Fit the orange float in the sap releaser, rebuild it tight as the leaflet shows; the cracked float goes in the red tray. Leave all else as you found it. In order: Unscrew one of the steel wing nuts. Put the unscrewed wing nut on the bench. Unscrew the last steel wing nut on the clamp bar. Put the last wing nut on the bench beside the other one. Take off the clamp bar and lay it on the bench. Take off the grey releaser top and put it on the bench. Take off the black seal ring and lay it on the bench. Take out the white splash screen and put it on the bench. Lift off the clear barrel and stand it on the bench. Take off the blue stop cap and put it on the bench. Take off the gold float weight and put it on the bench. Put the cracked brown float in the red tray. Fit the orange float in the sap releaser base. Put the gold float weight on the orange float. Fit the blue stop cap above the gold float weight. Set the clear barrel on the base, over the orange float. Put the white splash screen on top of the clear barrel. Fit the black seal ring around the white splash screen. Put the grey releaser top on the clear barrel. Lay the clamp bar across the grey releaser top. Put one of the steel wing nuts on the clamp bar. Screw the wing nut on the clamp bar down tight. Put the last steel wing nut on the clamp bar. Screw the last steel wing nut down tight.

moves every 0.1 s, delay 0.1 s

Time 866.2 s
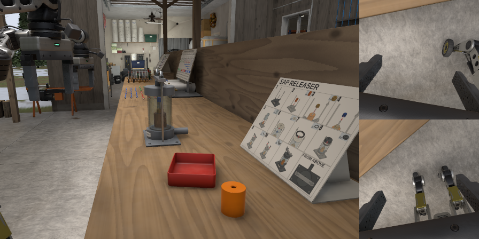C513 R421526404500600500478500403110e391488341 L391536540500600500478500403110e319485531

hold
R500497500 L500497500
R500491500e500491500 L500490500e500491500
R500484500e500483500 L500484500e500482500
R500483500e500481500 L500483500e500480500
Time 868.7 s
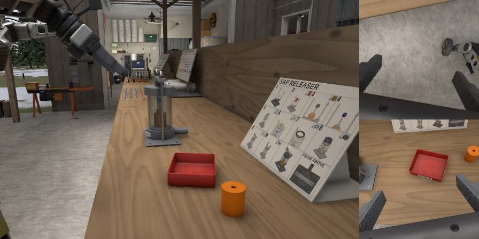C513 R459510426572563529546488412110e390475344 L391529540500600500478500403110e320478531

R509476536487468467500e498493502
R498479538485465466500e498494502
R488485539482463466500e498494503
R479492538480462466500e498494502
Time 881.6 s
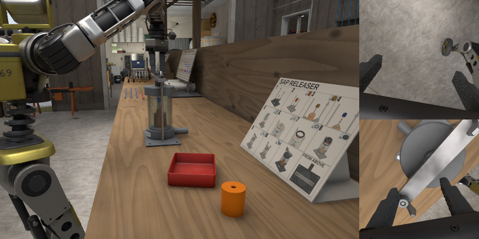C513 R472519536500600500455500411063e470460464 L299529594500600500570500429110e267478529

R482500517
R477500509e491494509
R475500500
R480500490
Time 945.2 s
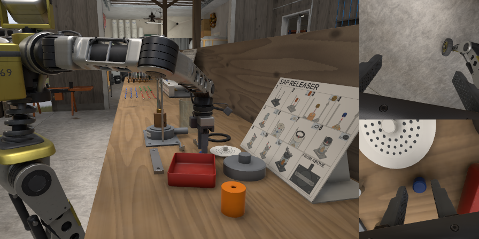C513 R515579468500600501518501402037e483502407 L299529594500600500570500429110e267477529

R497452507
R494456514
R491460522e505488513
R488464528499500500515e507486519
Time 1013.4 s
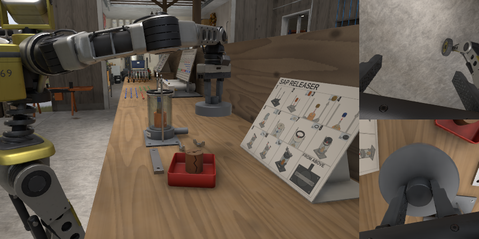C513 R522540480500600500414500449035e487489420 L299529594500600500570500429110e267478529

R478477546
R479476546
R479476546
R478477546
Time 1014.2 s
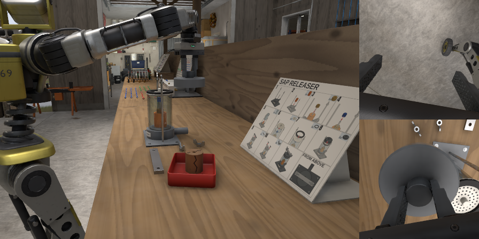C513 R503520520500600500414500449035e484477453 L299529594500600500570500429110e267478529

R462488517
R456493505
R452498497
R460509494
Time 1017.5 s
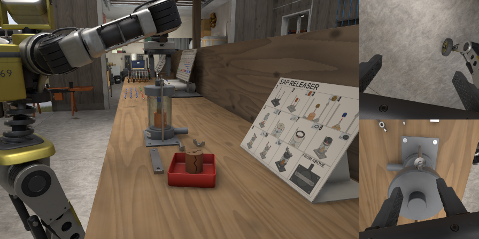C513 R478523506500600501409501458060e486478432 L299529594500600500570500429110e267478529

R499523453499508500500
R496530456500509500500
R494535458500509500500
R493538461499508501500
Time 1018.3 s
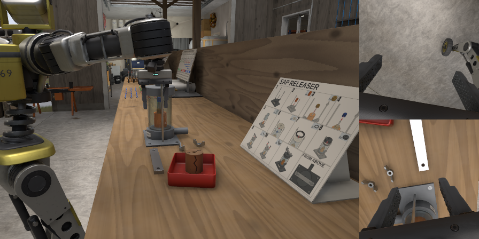C513 R474552472500600501402500479060e479497399 L299529594500600500570500429110e267478529

R498549490e497508495
R499543495
R500532498
R500519500
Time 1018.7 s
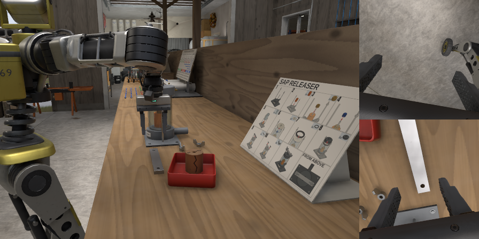C513 R474571468500600500402500481060e479500398 L299529594500600500570500429110e267478529

R500507500
hold
hold
R500500500
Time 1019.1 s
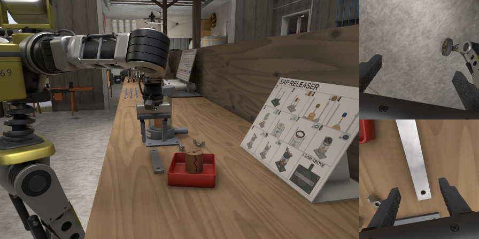C513 R474574468500600500402500481060e479500398 L299529594500600500570500429110e267478529

R500505498
R501514495
R501522494499501500500
R501527494
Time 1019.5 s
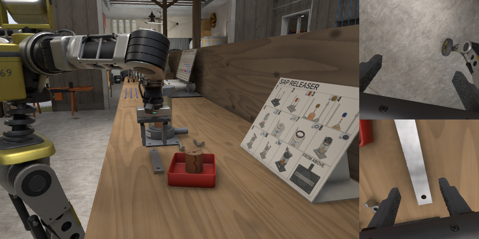C513 R474580466500600500402500482060e479501398 L299529594500600500570500429110e267478529

R500525495
R500517498
R500509500
R500504500
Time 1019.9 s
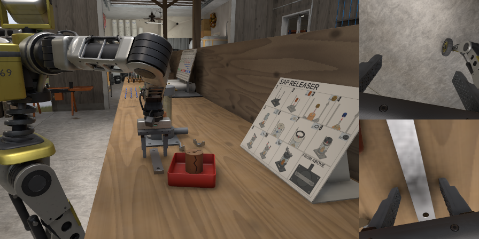C513 R474588465500600499402500482060e480503400 L299529594500600500570500429110e267477529

hold
hold
R500499500500500500460
R500499500500500500460
R500500500501500500460
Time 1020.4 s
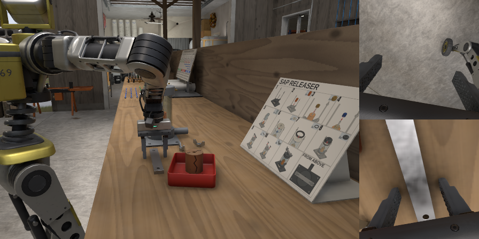C513 R474588465500600499402500482031e480503400 L299529594500600500570500429110e267477529

R500500500500500500490
R500495500500500500490
R500486500500500500490
R500472500
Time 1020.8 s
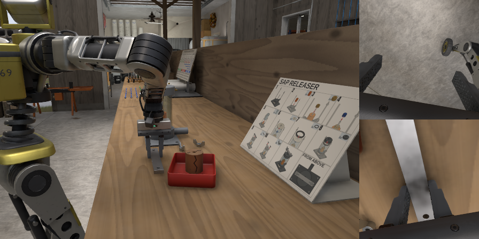C513 R474587465500600500402500482029e479503398 L299529594500600500570500429110e267478529

R500459500
R500451501
R500448500
R500447500
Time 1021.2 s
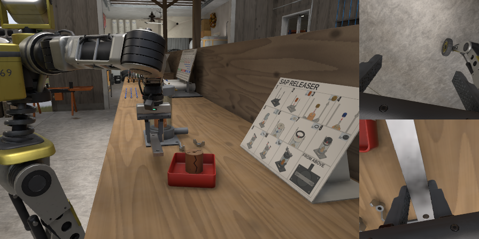C513 R474568465500600500402500482029e476500393 L299529594500600500570500429110e267477529

R500447500
R500447500
R500447501
R500448502e503484506
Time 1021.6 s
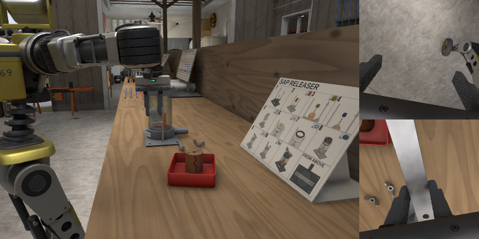C513 R474545465500600500402500482029e476497393 L299529594500600500570500429110e267477529

R500449502
R500452506
R500459512
R500467520
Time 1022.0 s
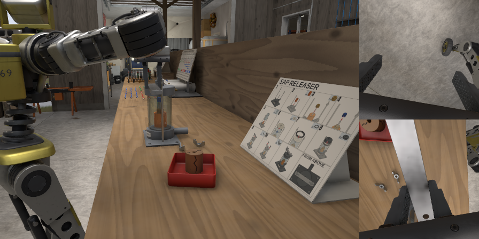C513 R474524467500600500402500482029e478488399 L299529594500600500570500429110e267478529

R500474527
R500482535
R500490542
R500496548e507480543
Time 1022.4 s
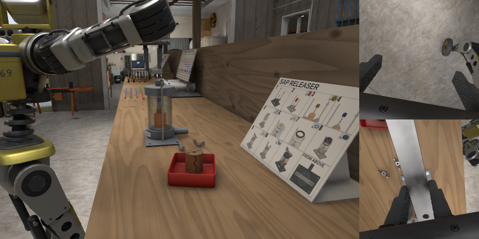C513 R474514480500600499402500482029e483480414 L299529594500600500570500429110e267478529

R500499551e505482546
R500500553e503486548
R500502553e500489549
R500502553
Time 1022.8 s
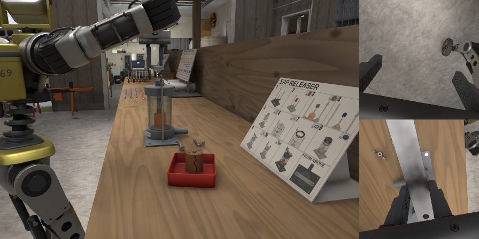C513 R474513502500600499402500482029e484473436 L299529594500600500570500429110e267478529

R500501553
R500501551
R501502545
R501504533
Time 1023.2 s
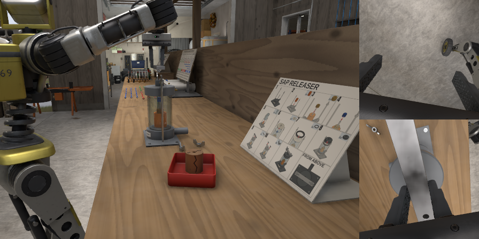C513 R473514525500600499402500482029e480471456 L299529594500600500570500429110e267478529

R501508519
R501509508
hold
hold
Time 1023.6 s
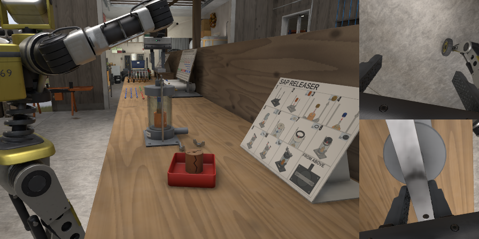C513 R473517532500600500402500482029e479473461 L299529594500600500570500429110e267478529

hold
R500503499
R500507499
R500509499
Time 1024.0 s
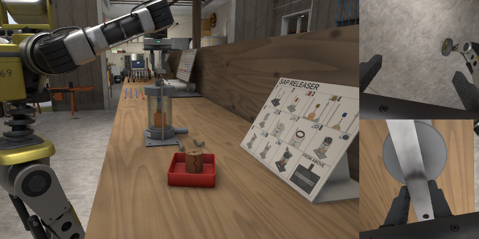C513 R473519532500600500402500482029e480473461 L299529594500600500570500429110e267478529

R500509499
R500509500
R500509500
R500508500
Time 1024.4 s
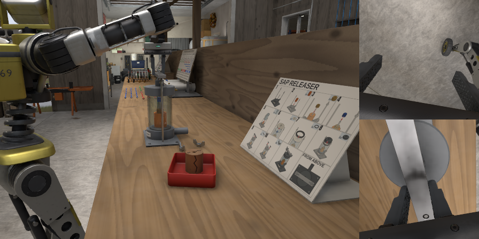C513 R473523532500600500402500482029e481475461 L299529594500600500570500429110e267478529

R500508500
hold
hold
R500499500
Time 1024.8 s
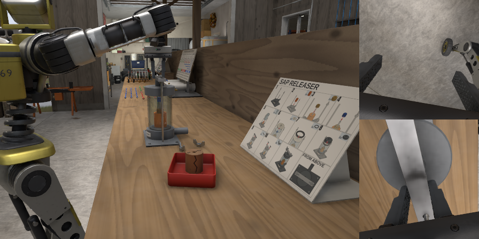C513 R473525532500600500402500482029e481476461 L299529594500600500570500429110e267478529

hold
R500500500500500500516
hold
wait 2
R500498500
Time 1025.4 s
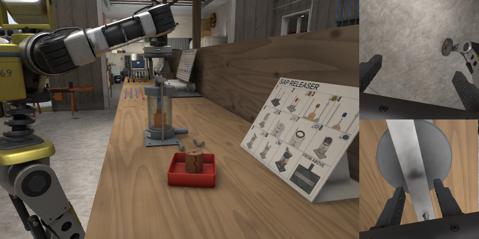C513 R473525532500600500402500482045e481476461 L299529594500600500570500429110e267478529

R500490499
R500480498
R502474490500499500500
R504473479500498500500
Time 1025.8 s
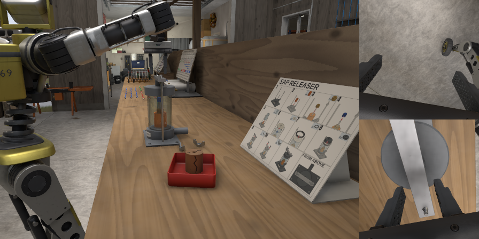C513 R474518530500600500402500482045e480473459 L299529594500600500570500429110e267478529

R506482464500497500500e506492466
R508492453500496500488e509498455
R511500448500496500500e509506450
R513505449499496500500e507511450
